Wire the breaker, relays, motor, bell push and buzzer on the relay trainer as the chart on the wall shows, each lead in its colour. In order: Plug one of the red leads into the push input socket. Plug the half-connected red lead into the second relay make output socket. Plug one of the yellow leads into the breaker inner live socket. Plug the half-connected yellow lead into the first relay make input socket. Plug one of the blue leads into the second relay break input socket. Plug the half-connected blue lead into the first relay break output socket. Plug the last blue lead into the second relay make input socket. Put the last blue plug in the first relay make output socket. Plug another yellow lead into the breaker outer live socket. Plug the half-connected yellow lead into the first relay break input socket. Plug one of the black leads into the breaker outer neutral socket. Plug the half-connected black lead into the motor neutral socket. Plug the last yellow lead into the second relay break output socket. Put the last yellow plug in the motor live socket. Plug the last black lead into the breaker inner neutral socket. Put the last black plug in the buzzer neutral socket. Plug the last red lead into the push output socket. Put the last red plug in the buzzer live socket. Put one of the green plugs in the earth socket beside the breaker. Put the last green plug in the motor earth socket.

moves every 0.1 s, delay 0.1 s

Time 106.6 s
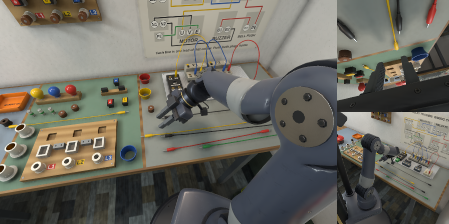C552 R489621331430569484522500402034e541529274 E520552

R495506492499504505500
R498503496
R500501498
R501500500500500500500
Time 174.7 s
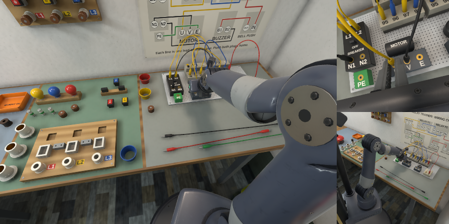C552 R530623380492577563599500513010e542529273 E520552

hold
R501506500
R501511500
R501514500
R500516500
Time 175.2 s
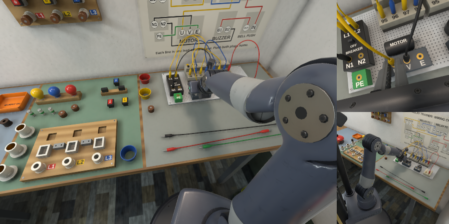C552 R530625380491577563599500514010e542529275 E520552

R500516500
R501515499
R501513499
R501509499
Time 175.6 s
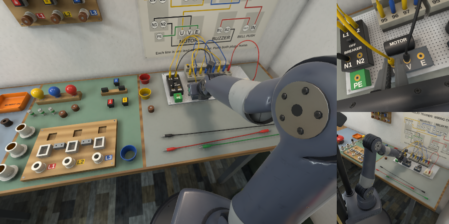C552 R530626380491575566599500514010e542530276 E520552

R501503499
R501499499
R501497499
hold
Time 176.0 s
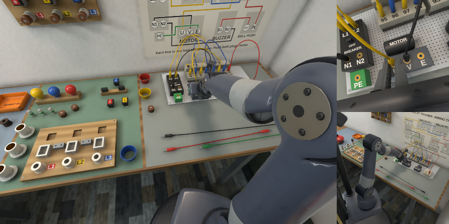C552 R530626380491576564599500513010e542530275 E520552

hold
R501497499500500500510
R501498499500500500507
hold
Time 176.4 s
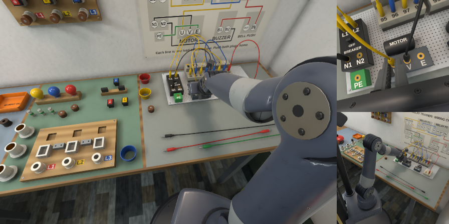C552 R530626380491577563599500514011e542530275 E520552

hold
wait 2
R500499498
R501498497
R501494496
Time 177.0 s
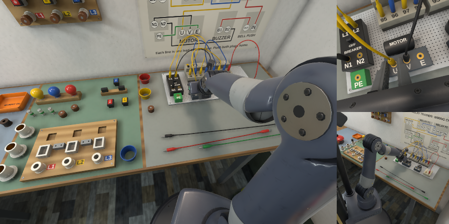C552 R530626380491577563599500514017e542530275 E520552

R501488493
R501481488499501500500
R501477485497503500500
R498476483494506499500
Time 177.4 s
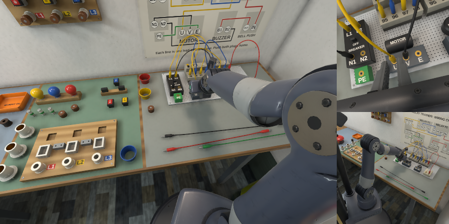C552 R530621376492577563599500513017e543528270 E520552

R496477482490509499500
R494481481487513500500
R492488481484516501500
R491494481483517502500
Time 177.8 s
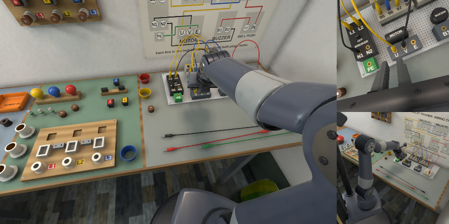C552 R529612370499584554600500502017e542527262 E520552

R491500481482518503500
R491503481482518504500
R491505482483517505500
R490505481483517506500
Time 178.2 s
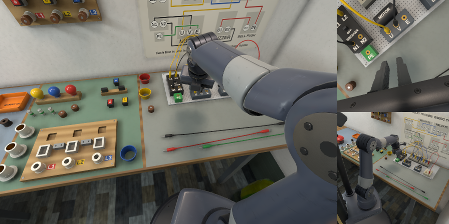C552 R525610362507595530597500476017e540528267 E520552

R490505481484518508500
R490505481485518509517
R491505481485517510500
R491505482485517511500
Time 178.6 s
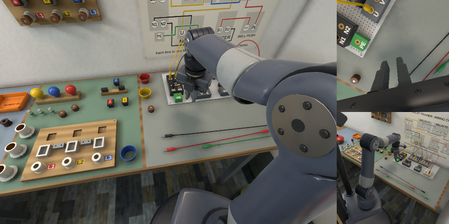C552 R521612353502600504587500450017e539529273 E520552

R491505482486518511500
R491505482487518512500
R491504482488517514500
R491504482489518515500
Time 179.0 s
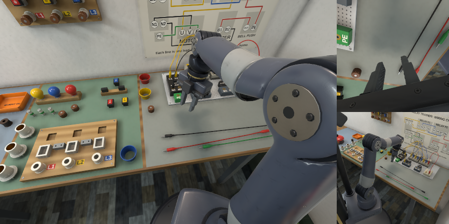C552 R516615345482597483568500426034e540530276 E520552

R491504482491518515500
R491505482492517515500
R492505483492517516500
R492506483493517516500
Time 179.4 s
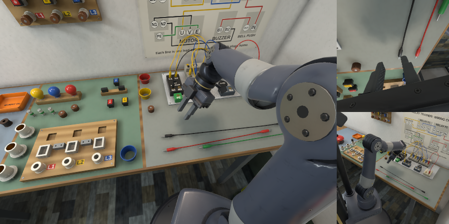C552 R511617337455586477545500411034e543529274 E520552

R492508483495517516500
R493509485496515515500
R495509488497512512500
R497508492498508508500
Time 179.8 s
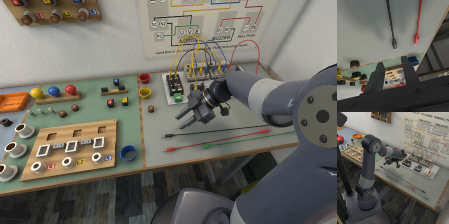C552 R508620331433573484524500403034e546528271 E520552

R499505495500504504500
R500503497500502502500
hold
hold
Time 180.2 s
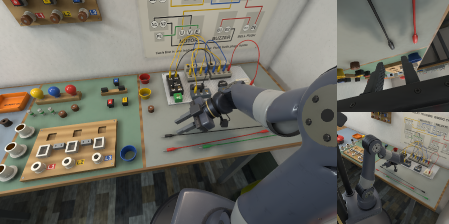C552 R507623328424564490513500401034e547528271 E520552

R500500500
hold
hold
R498502499500500500482
R495506498
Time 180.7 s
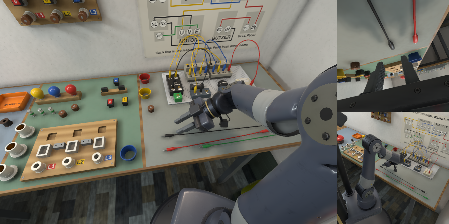C552 R507623328424564490513500401034e547528271 E520552

R491511497
R487515496
R486517496
R488516497
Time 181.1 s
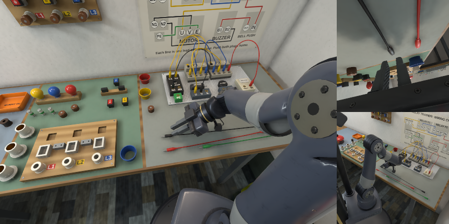C552 R502629326424564490513500401016e546529274 E520552

R492514498
R495512499
R497508499
R499505499
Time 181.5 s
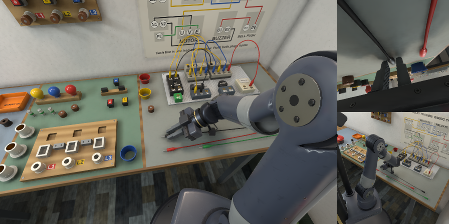C552 R498635326424564490513500401016e544531279 E520552

R500503499
R500503499500500499484
hold
hold
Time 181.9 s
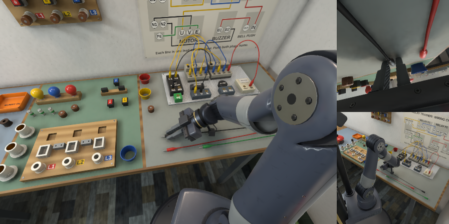C552 R498635326424564490513500401011e544531280 E520552

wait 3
R500500501
R501496501
R500489501501499498500
R500483501501496497500
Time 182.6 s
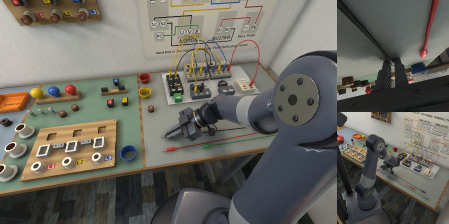C552 R498635326424565490513500401010e544531279 E520552

R497482502501493494500
R494483503502490491500
R490487504503486488500
R488490506504484486500
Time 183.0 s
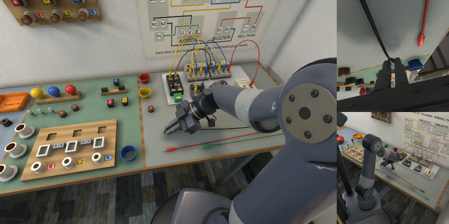C552 R497628327432572484523500403010e543529273 E520552

R488492506506483485500
R488493506507482485500
R487493506508482485500
R488492506509483486500
